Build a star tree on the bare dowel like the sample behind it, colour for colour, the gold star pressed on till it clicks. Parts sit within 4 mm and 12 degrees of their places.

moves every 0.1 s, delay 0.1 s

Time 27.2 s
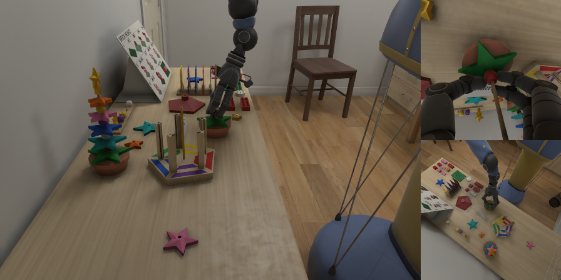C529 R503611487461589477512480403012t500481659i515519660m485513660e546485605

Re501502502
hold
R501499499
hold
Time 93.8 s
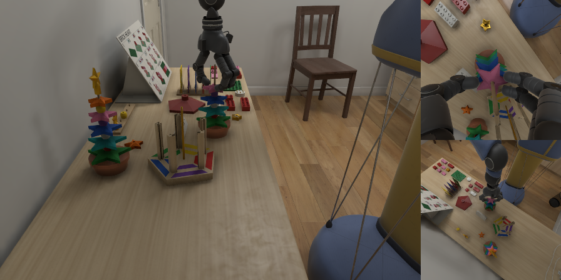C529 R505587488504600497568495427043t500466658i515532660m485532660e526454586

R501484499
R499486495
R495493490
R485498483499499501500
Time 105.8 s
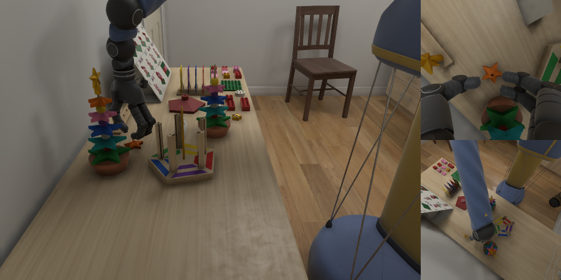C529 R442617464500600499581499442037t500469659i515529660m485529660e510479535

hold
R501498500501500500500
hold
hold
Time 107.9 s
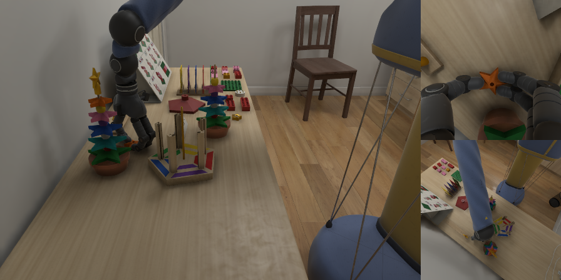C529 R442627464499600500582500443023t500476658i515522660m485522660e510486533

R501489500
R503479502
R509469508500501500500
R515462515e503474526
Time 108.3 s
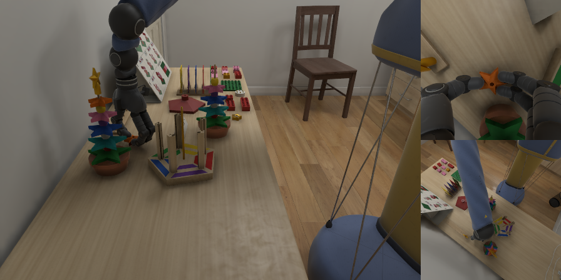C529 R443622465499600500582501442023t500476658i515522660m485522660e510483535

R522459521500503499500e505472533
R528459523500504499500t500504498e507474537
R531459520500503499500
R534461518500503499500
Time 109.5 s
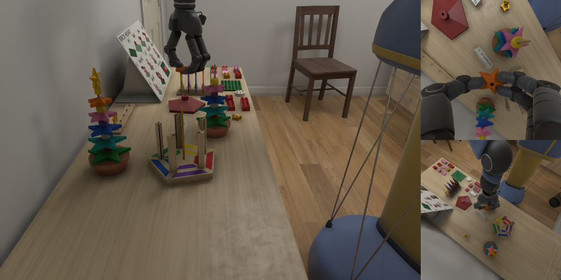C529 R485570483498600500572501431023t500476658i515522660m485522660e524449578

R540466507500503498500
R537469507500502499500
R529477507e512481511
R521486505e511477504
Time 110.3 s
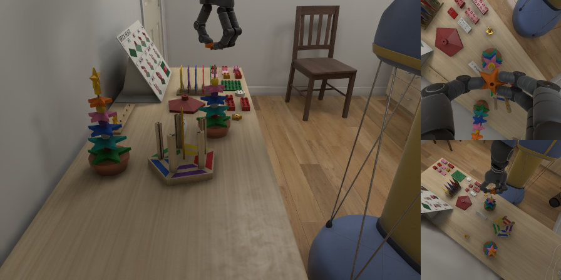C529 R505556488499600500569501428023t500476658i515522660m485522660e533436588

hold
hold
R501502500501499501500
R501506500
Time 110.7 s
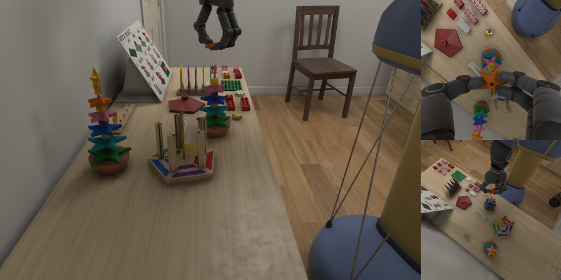C529 R505556488500600500568500427023t500476658i515522660m485522660e533436588

R501512499
R501516499
R501519500
R501519500
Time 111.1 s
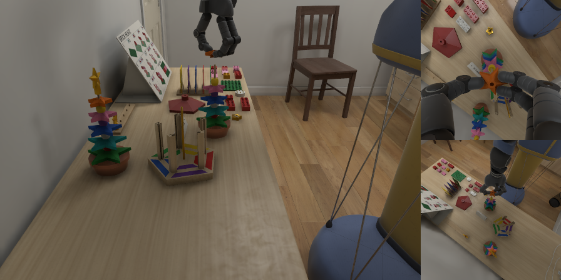C529 R505564488499600501569501428023t500476658i515522660m485522660e530440587

R502516499e496509500
R502512499
R501512499
R501515499
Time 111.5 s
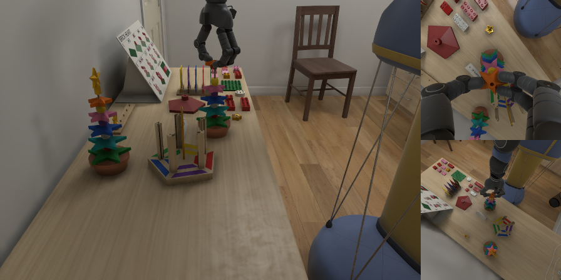C529 R505571488499600501569501428023t500476658i515522660m485522660e529443585

R501516500
R501515500
R501511499
R501507499
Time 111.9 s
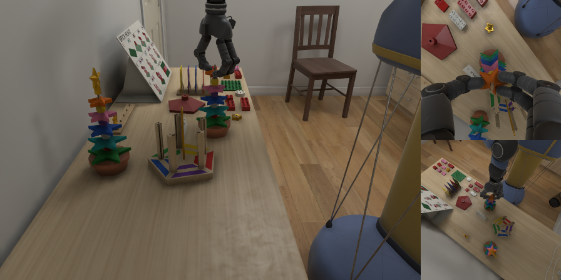C529 R505578488499600501569501428023t500476658i515522660m485522660e527448585

R501503499
hold
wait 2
Rt500502499i500499500m500499500
Rt500499500i500499500m500499500
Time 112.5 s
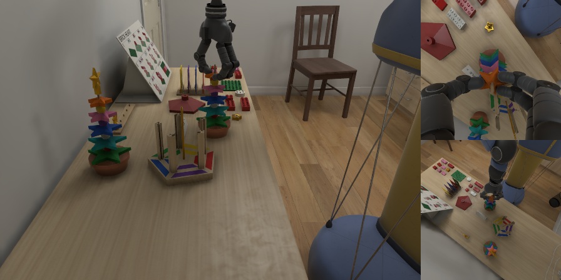C529 R505579488499600501569501428023t500476658i515522660m485522660e527449585

Rt500498500i500502500m500502500
Rt500497500i500503500m500503500
Rt500496500i500505500m500505500
hold
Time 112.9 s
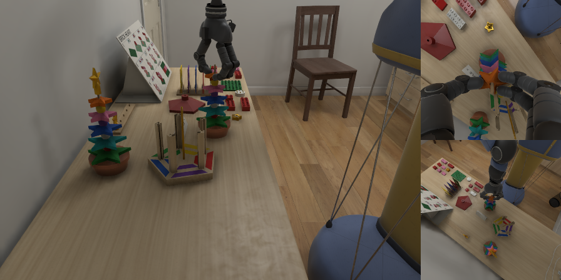C529 R505579488499600501569501428028t500474658i515524660m485524660e527449585

hold
hold
R502498499
hold
hold
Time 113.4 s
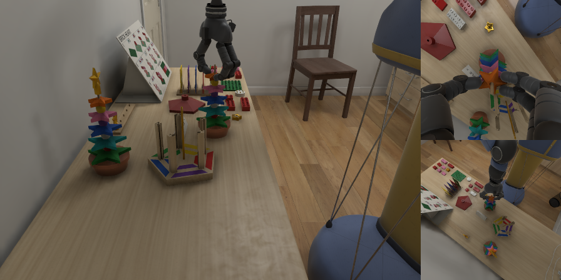C529 R505579488499600501569501428033t500471658i515527660m485527660e527449585

hold
R501489500e503494502
R501478499e505489503
R500468498500499500500e507484504
R497465497500498500500e507482502
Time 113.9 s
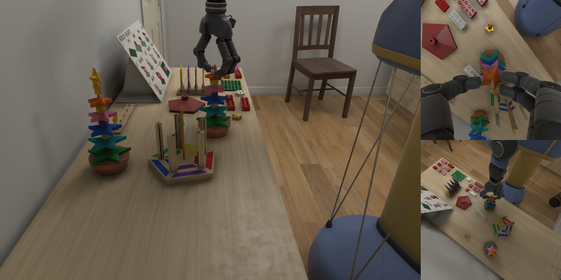C529 R505573488499600501569501428033t500471658i515527660m485527660e529443586

R491472495500496500500
R483483494500495500500t500505500i500496500m500496500
R470495494501492500500t500504500i500498500m500499500
R460504495501489500500t500505499i500497499m500498499
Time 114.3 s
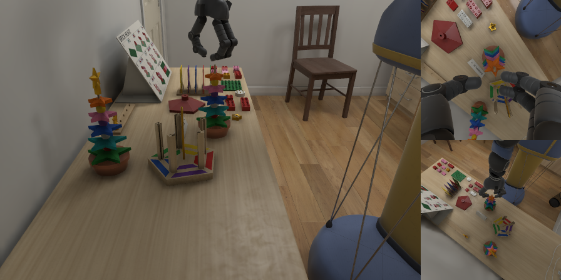C529 R499562487499600500574501433030t500473658i515525660m485526660e529439583

R454512497500487500500t500499500i500499500m500499500e490507483
R452516499500486501500t500500499i500498499m500498499e490509483
R452519500500485501500t500501499i500497499m500497499e488512480
R452521500500485501500t500499500i500499500m500500501e488513479
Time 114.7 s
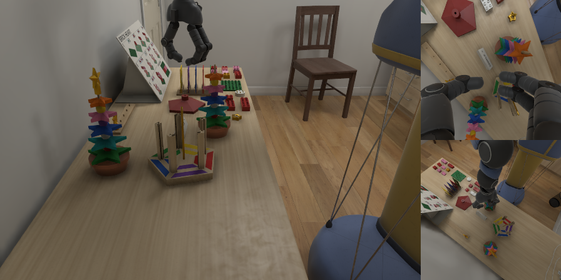C529 R478569485500600500586500449026t500475658i515524660m485524659e524443574

R452521501500486502500t500501500i500499500m500499500e488514478
R452522502500486502500t500500501m500501501e487519477
R453523503500486501500t500502500i500499500m500498500e485532479
R454524502500486502500t500500501i500501501m500500501e486532478
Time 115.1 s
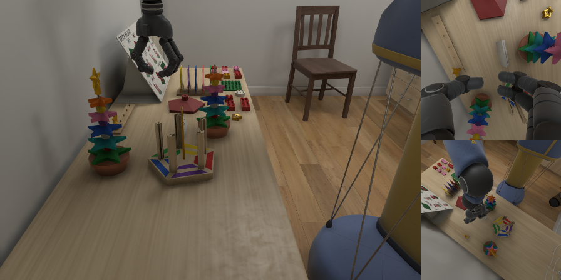C529 R456579486501600500595499469025t500475658i515522659m485523660e518451564

R454526503500485502500t500500501i500500501m500499501e487527472
R454526502500485502500e486536470
R457527502501487502500e487539468
R461529502501490501500e489534463
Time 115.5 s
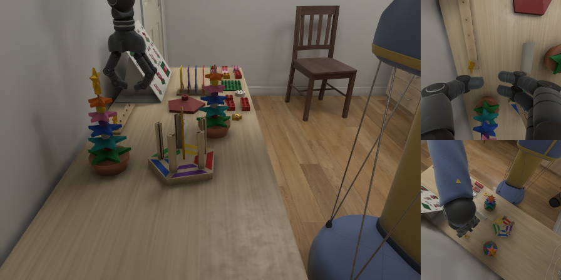C529 R438589487501600499599499489024t500476659i515523660m485523661e514460555

R469525501500493502500
R480521500
R491516500e497525489
R498511500e498522495
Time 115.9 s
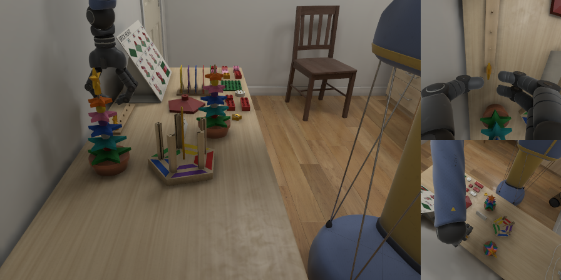C529 R423602487501600500600499500024t500476659i515522660m485522661e511474542

R501506501e499516496
hold
hold
hold
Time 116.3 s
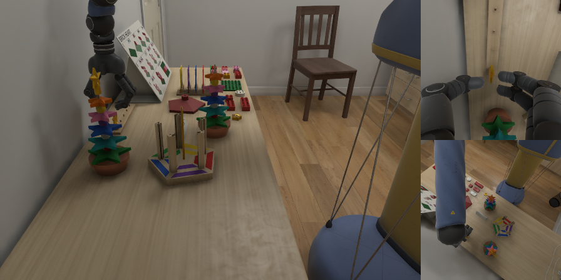C529 R423605488500600500600500500024t500476659i515522660m485522661e511476542

R502508498500499500500
R502518498501498500500
R502522499
R501519499t500504500i500495500m500495500
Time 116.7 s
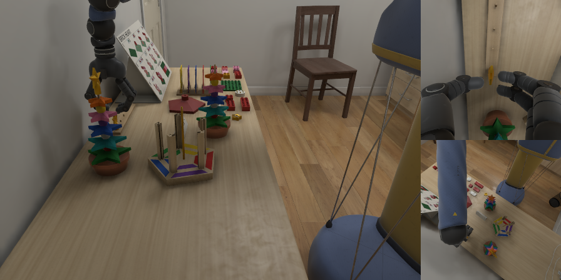C529 R423610487500600500600500501024t500476659i515522660m485522661e510481540

R502514499t500505500m500494500
R502508499t500505500i500495500
Rt500504500i500495500m500494500
Rt500503500i500495500m500494500
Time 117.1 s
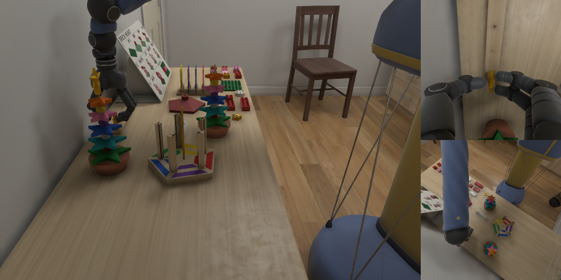C529 R423616487500600501600500501014t500480659i515517660m485517661e510484539

Rt500503500i500495500m500494500
R501499500t500504499i500494499m500494499
Rt500500499i500499499m500499499
Rt500502498i500498498m500498498
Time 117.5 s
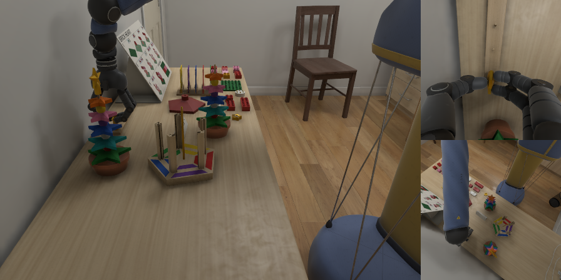C529 R423616487500600501600500501007t500483659i515513661m485512661e510484539

R502499499t500505496i500497497m500497497
Ri500496498m500496498
R502497499t500506497i500495498m500495498
R502489500
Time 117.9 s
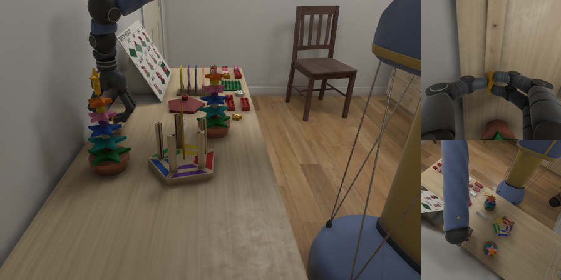C529 R423617487500600501600500501007t500483658i515513660m485511660e510484539

R503479500
R510470500
R519465500500501500500
R529464501500502500500
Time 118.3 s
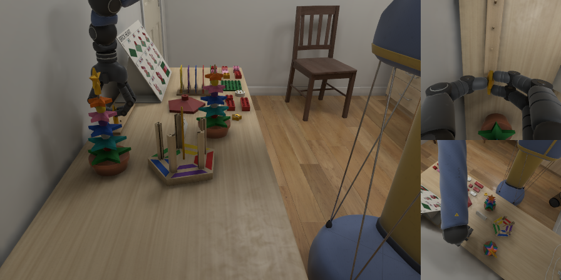C529 R426607487499600501600501501006t500483658i515513660m485511660e511476546

R537465500500503500500e507476530
R542466499500504500500e508477529
R544468499500504500500e509480529
R545470499500503499500
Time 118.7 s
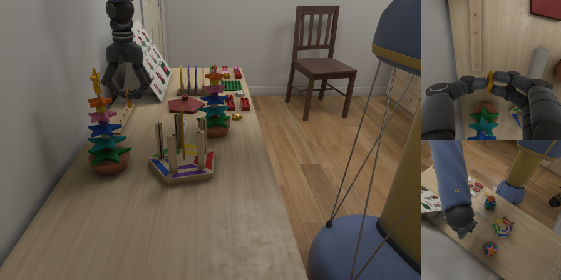C529 R442592487498600501600502496006t500483658i515513660m485511660e515464562

R545471500500503499500
R546471500501504499500
R546471499501504499500
R545471498500504499500e510485518
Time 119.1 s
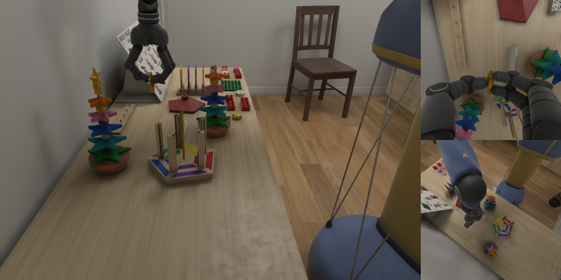C529 R461579488497600501600503491006t500483658i515513660m485511660e520457575

R545471499500504499500e512475515
R545471499501503500500e513469512
R546470498501503499500e512474511
R546470498500504499500e511482512
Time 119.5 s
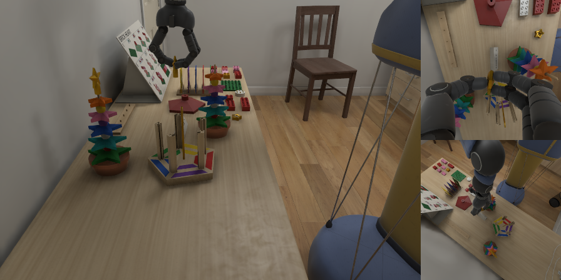C529 R480567488495600502599505486006t500483658i515513660m485511660e526444581

R544471499500503499500e511484512
R541473499e513472505
R537476499501501499500e513472503
R529482498e508485504
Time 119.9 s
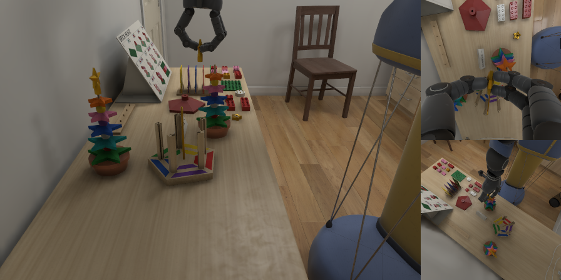C529 R498555488495600502598505482006t500483658i515513660m485511660e532433585

R520491499e504496504
R510500499e500501502
R504506499
R502504499500500499500
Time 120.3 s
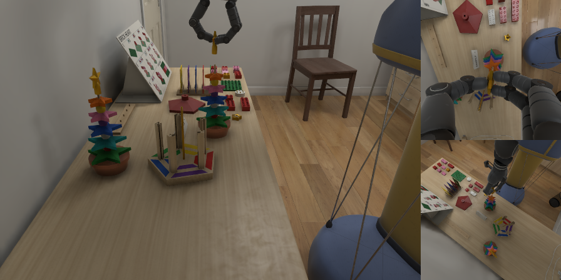C529 R506553488495600503598505482006t500483658i515513660m485511660e533432585

hold
hold
R502502499500499500500
R501506499
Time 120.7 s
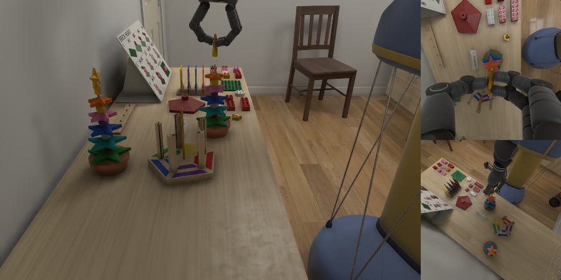C529 R506554488496600502598504482006t500483658i515513660m485511660e533433586

R501510499500499500500
R501513499
R501512499
R501509499
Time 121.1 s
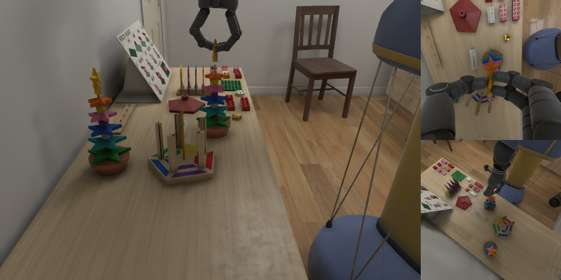C529 R506559488496600502599504483006t500483658i515513660m485511660e531436585

R502507499
R502506499
hold
hold
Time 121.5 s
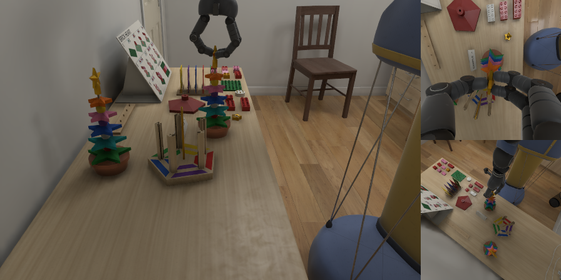C529 R506563488496600502599504483006t500483658i515513660m485511660e530438585

hold
hold
R501501499
R501502499
R501503499
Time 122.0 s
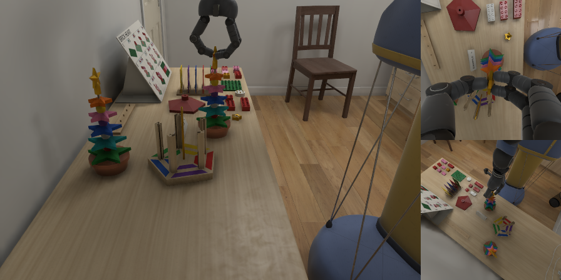C529 R506563488496600502599504483006t500483658i515513660m485511660e530438585

R501502499
R502503500e500501500
R501503499
hold
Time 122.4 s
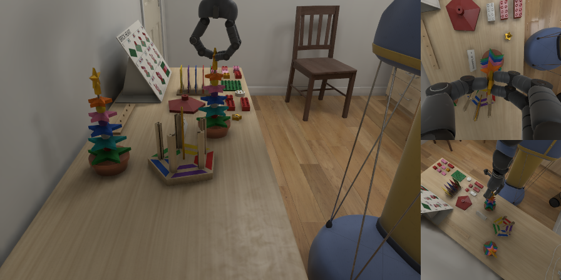C529 R506564488496600502599504483006t500483657i515512659m485510659e530438584

hold
R502501500
R502499500
R501498499
R501497499
hold
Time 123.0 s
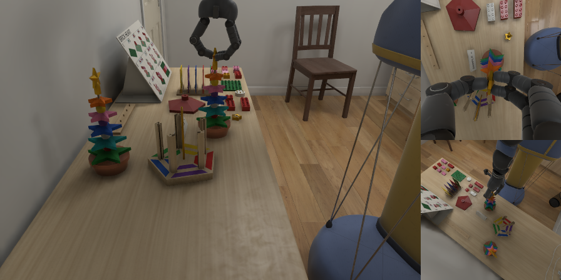C529 R506564488496600502599504483006t500483658i515513660m485511660e530438584

hold
Rt500504499m500497499
Rt500501499i500498499m500499499
Rt500499500i500501500m500501500
Rt500498500i500502500m500502500
Rt500497500i500503500m500503500
R502499499t500496500i500504500m500504500
Rt500489500i500513500m500514500
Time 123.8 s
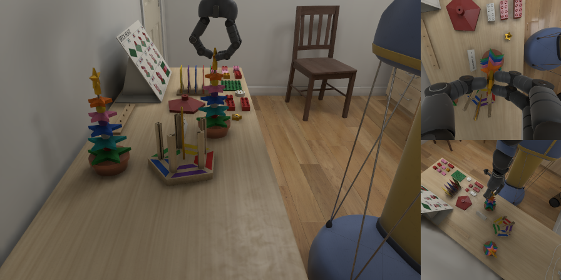C529 R506564488496600502599504483012t500480658i515515660m485514661e530438584

Ri500513500m500514500
Ri500510500
hold
hold
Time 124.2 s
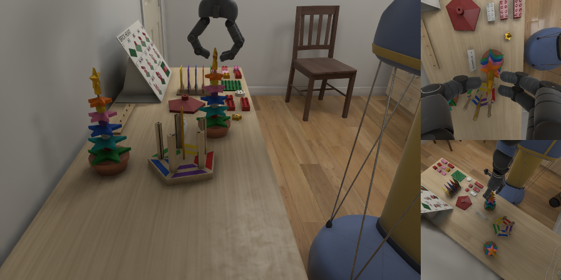C529 R506564488496600502599504483034t500470658i515528660m485527661e530438584

hold
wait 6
R501498499
R501493499
R502486499
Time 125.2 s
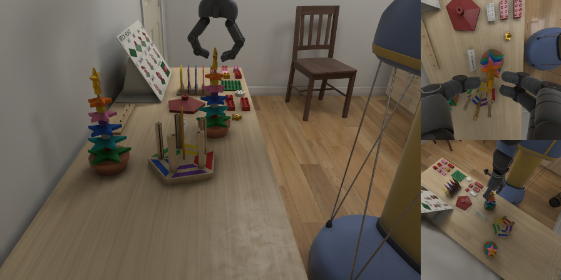C529 R506563488496600502599504483036t500470658i515529660m485528661e530437584

R503477499
R503470499
R503463499e510481504
R503459498e512477502
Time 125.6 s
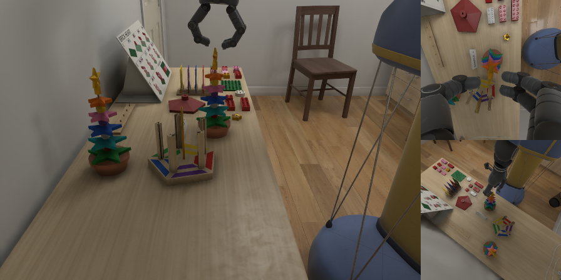C529 R506551488496600502598504483036t500470658i515529660m485528661e534431586

R503463498e513474499
R502472498e513473497
R501480498e509481498
R501486499e505492500
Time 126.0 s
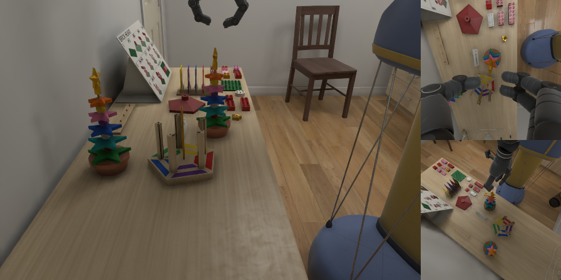C529 R507538487496600502598504483036t500470658i515529660m485528661e539419585

R501493500
hold
R502499499
hold
hold
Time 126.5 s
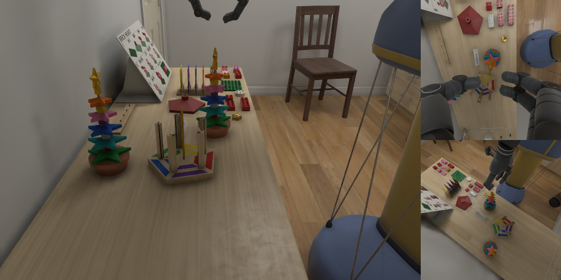C529 R507536487496600502598504483036t500470658i515529660m485528661e540418585

hold
hold
hold
hold
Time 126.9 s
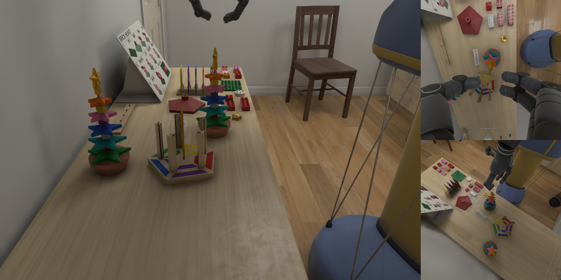C529 R507536487496600502598504483036t500470658i515529660m485528661e540418585

hold
hold
hold
hold
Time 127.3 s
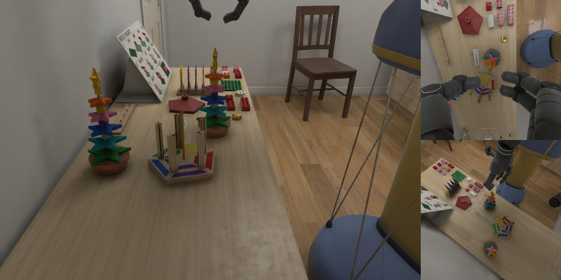C529 R507536487496600502598504483036t500470658i515529660m485528661e540418585

done
